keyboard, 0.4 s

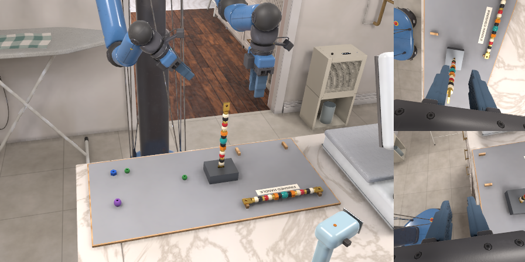R -10 627 1261, 67 71 22, 31 0 -95, 28. L 200 583 1076, 0 100 0, 23 0 -97, 34. Base. Camera 921, 2 57 82, 100 -3 0

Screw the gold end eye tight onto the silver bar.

L> d4
